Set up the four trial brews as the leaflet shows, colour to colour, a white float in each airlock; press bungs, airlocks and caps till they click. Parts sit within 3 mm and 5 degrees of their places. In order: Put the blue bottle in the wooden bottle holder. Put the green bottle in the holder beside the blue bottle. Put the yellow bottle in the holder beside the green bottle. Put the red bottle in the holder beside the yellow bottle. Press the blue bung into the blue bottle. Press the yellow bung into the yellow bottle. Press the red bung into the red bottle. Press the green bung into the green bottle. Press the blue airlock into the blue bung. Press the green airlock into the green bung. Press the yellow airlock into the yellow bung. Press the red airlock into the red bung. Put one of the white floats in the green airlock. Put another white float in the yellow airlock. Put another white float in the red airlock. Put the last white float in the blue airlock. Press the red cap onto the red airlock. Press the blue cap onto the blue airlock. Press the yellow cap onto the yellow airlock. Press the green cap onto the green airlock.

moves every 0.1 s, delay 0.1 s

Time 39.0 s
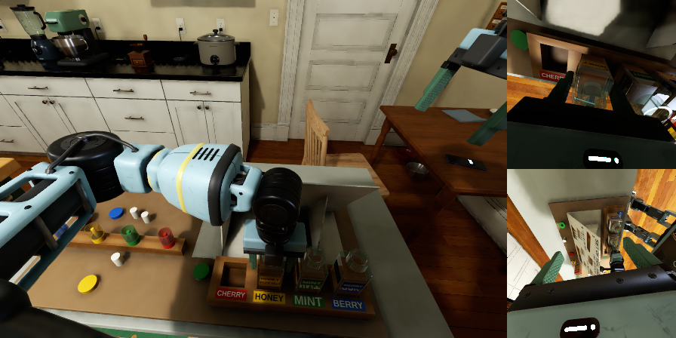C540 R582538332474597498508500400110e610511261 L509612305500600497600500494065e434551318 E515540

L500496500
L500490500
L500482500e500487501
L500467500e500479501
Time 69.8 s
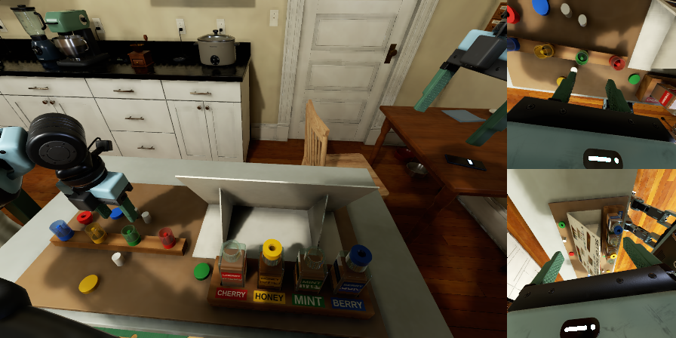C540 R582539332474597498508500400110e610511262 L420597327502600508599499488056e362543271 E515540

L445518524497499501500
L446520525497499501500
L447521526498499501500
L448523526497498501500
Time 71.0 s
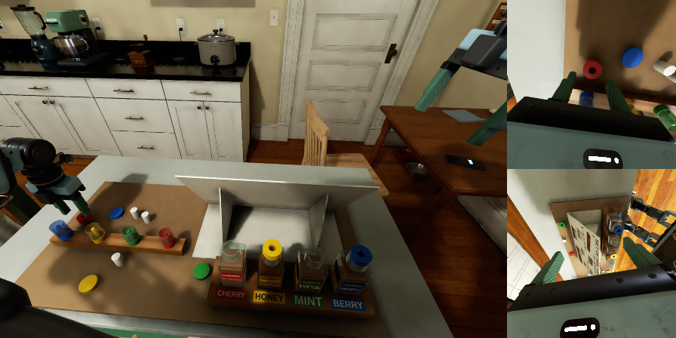C540 R582539332474597498508500400110e610511261 L367624349501600498600499493056e366547277 E515540

hold
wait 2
L501500500
hold
hold
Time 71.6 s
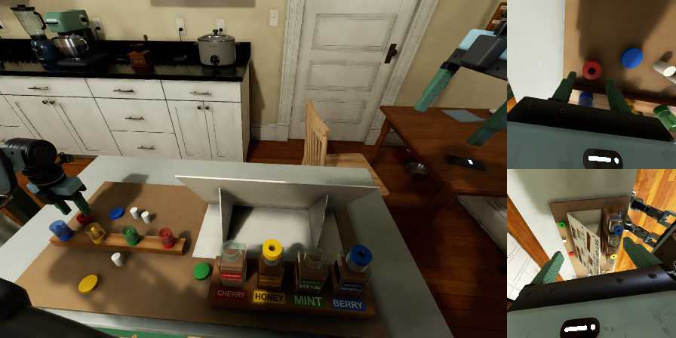C540 R582539332474597498508500400110e610511261 L368624349500600498600500493056e366548277 E515540

hold
L499508503
L499515506
L499519505
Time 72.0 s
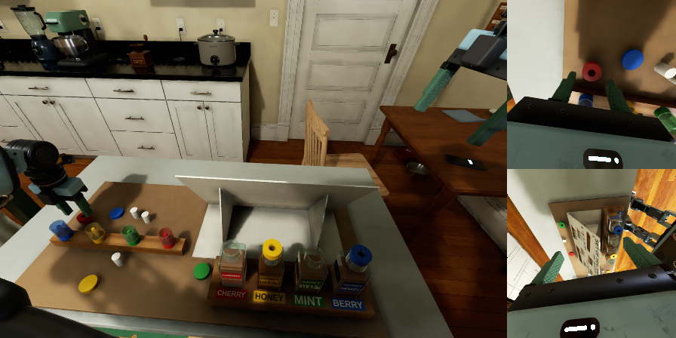C540 R582539332474597498508500400110e610511262 L367626350500600498600500493056e366548278 E515540

L499518502500500500467
L499511500
L500504500
hold
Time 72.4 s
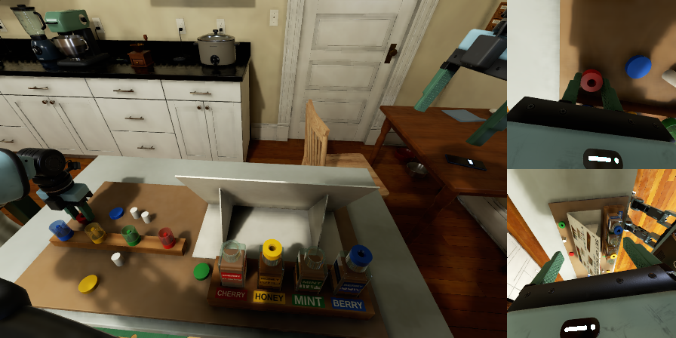C540 R582539332474597498508500400110e610511261 L367632351500600498600500493036e368550281 E515540

hold
hold
L501494500
L502484499
L508469494
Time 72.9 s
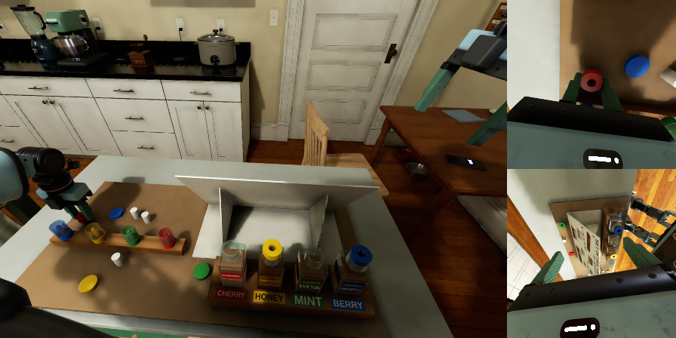C540 R582539332474597498508500400110e610511261 L367630351500600498600500492036e368550280 E515540

L517459487
L530459478
L541464471
L547469468500499500500
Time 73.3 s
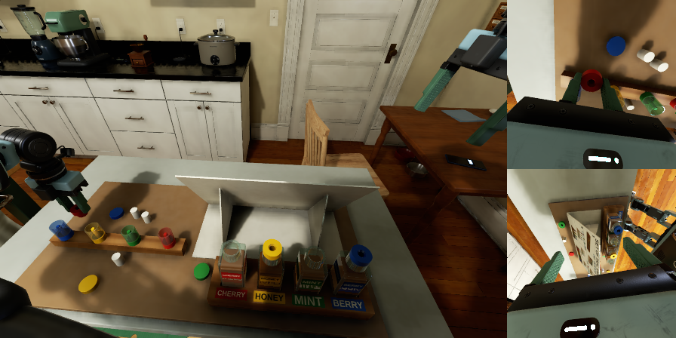C540 R582539332474597498508500400110e610511261 L377614344500600499600500493036e363546273 E515540

L551473469
L554477471
L557480473
L560483476
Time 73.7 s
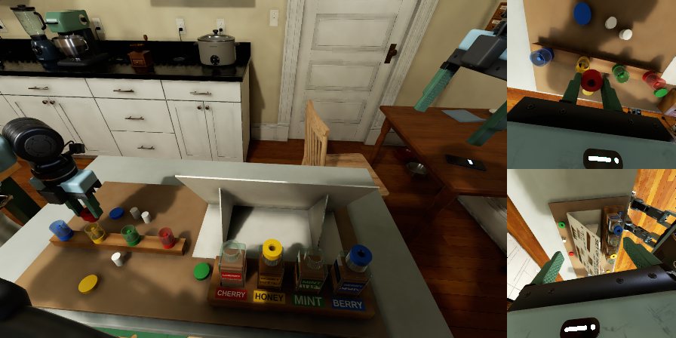C540 R582539332474597498508500400110e610511262 L400603332499600499600500493036e360543267 E515540

L561485478e511496524
L562487480
L562487481500499500500
L563489481
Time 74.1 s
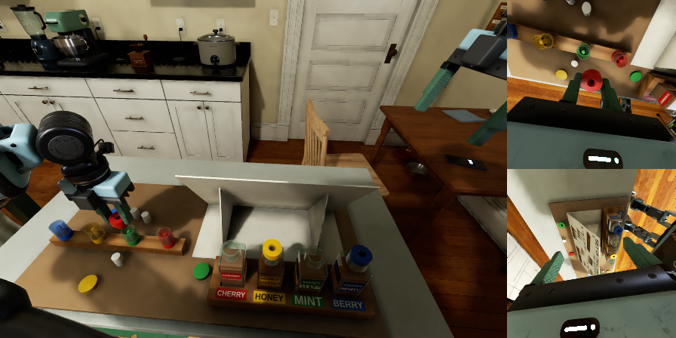C540 R582538332474597498508500400110e610511261 L426596322500600499600500494036e364542275 E515540

L563490483
L564491484
L563491484e544493543
L563491484e548490540
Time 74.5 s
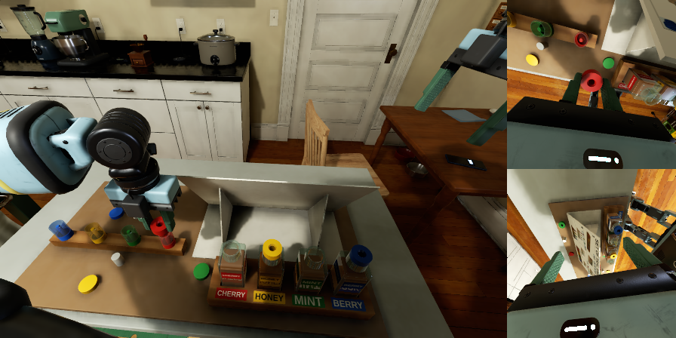C540 R582538332474597498508500400110e610511261 L454592315499600498600501494036e378541294 E515540

L562491484500499499500
L558493485
L551494487
L536496490
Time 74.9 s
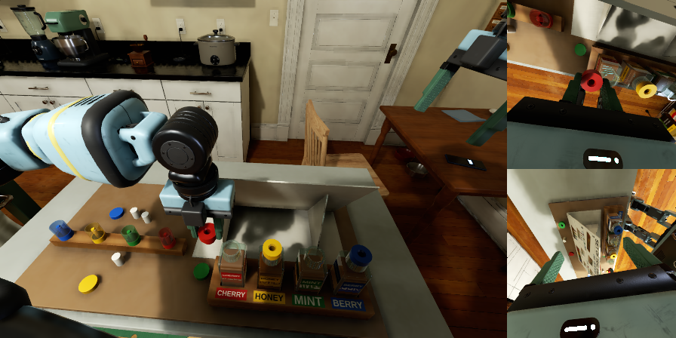C540 R582539332474597498508500400110e610511261 L480588309500600498600500495036e402538310 E515540

L522499494
L509500497
L502500499
hold
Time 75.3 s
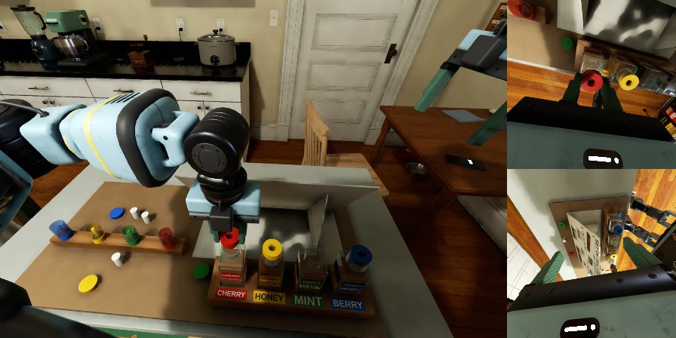C540 R582539332474597498508500400110e610511261 L489588306500600498600500495036e413537315 E515540

hold
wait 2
L500505501499500500500
L500510502498500500500
L500512501
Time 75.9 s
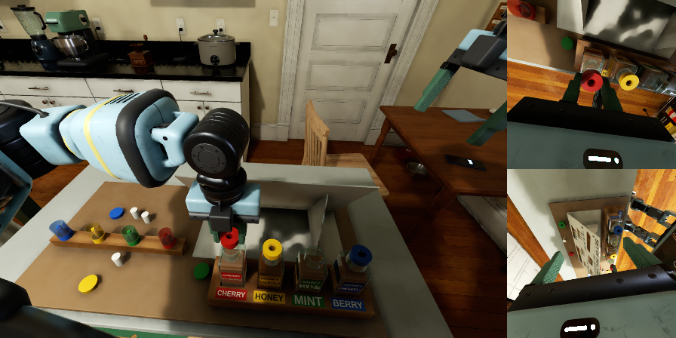C540 R582539332474597498508500400110e610511261 L489588307500600498600500495036e413538315 E515540

L500512501
L500513500e499504500
L500514500e499504500
L500513500
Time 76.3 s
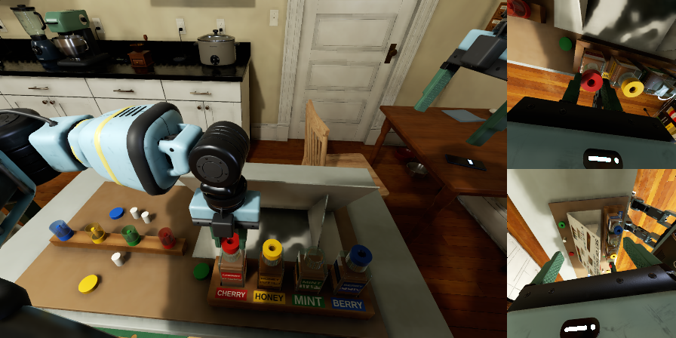C540 R582539332474597498508500400110e610511261 L489594307500600496600500495036e413541315 E515540

L500511500
L500512501
L500511501
hold
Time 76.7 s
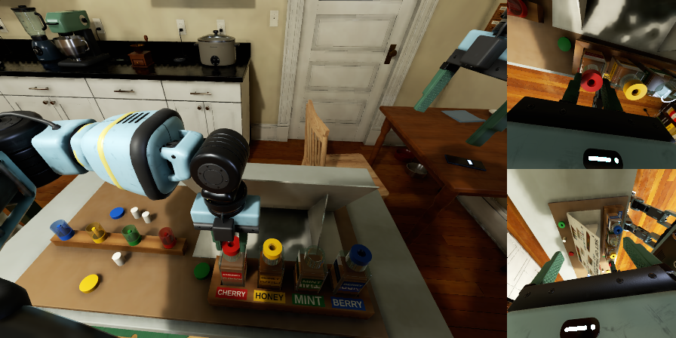C540 R582539332474597498508500400110e610512262 L489596307501600497600499495036e413542315 E515540

hold
L500506501
L500502500499500500513
L500501500
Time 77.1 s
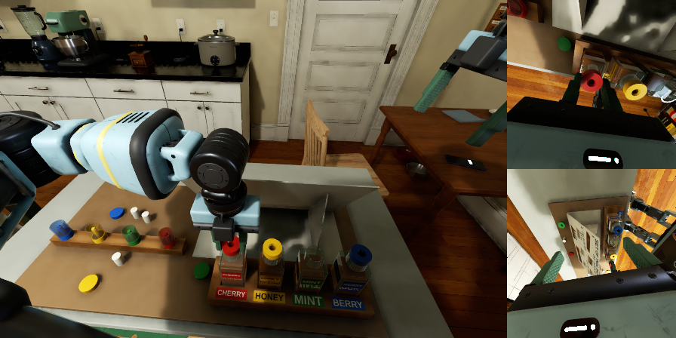C540 R582539332474597498508500400110e610512262 L489596307501600497600499495036e413541315 E515540

L500500500
L500497500
L500495499
L500490500
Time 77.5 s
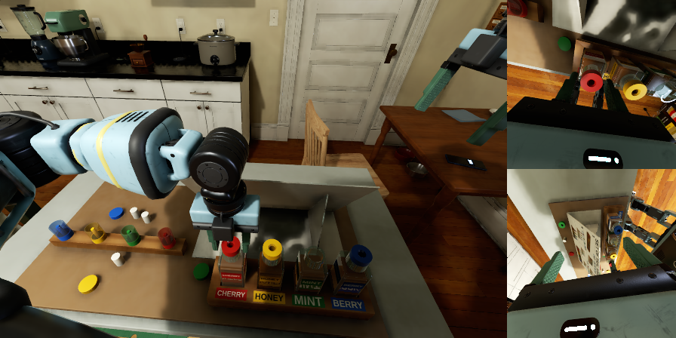C540 R582538332474597498508500400110e610511261 L489595307501600496600499495049e412541315 E515540

L500482500
L500466497
L500453494501501501500
L500447491502502501500e505468498
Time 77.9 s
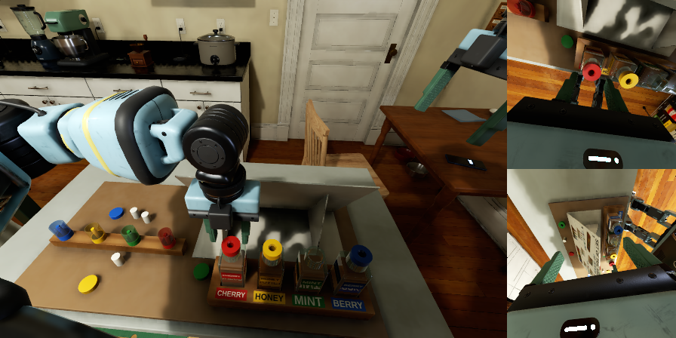C540 R582539332474597498508500400110e610511261 L489584306501600496600499495049e413537314 E515540

L501450489502502500500e505469497
L500463491501502500500e504478497
L500477495e504487498
L500489498
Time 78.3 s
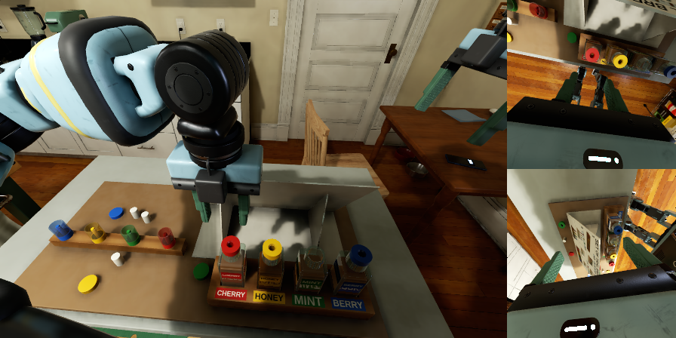C540 R582538332474597498508500400110e610511261 L489565302500600499600499492049e414525313 E515540

hold
hold
hold
B500500501
B500496507
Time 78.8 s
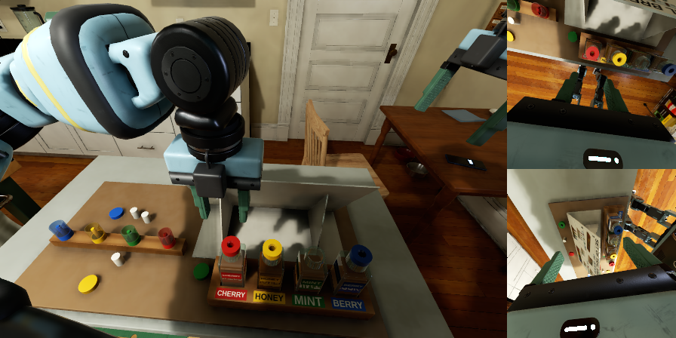C540 R582539332474597498508500400110e610511261 L489563302500600499600499492049e415523313 E515540

B500490518
B500482531
B501476542
B502471551
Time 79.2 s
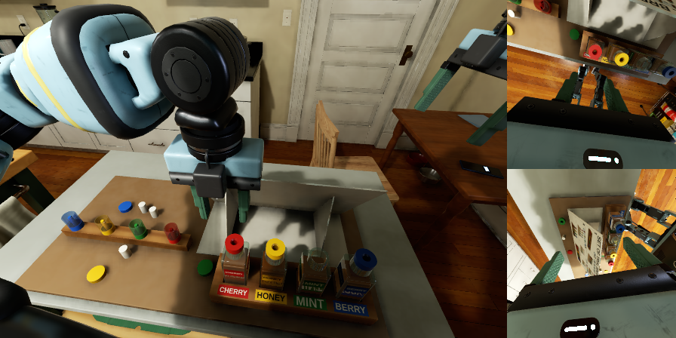C540 R582538332474597498508500400110e610511260 L489563302501600498600499492049e416524315 E515540

B502468556
B502467557
B502469555
B502472550
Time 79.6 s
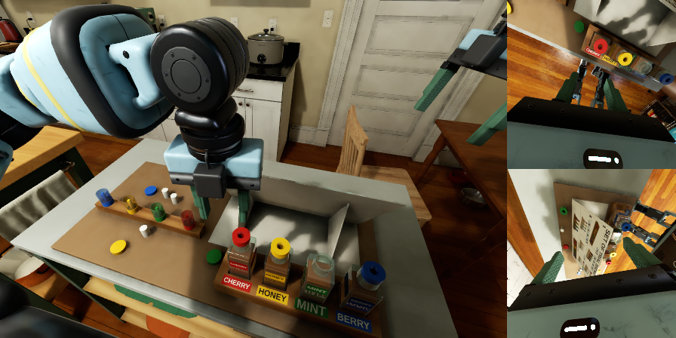C540 R582538332474597498508500400110e609511260 L489563302500600499600499492049e415524315 E515540

B501476542
B501482532
B501489521
hold
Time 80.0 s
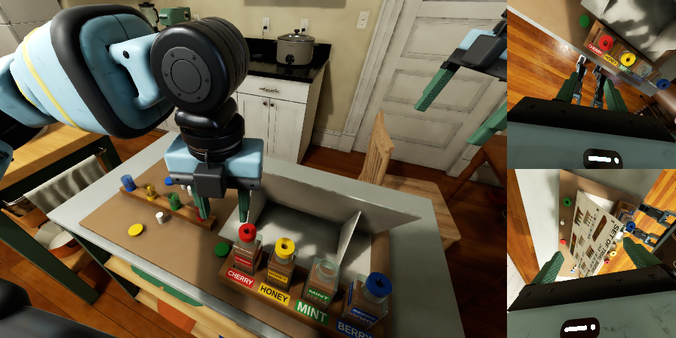C540 R582539332474597498508500400110e609511261 L489563302500600499600500492049e415524314 E515540

hold
hold
hold
hold
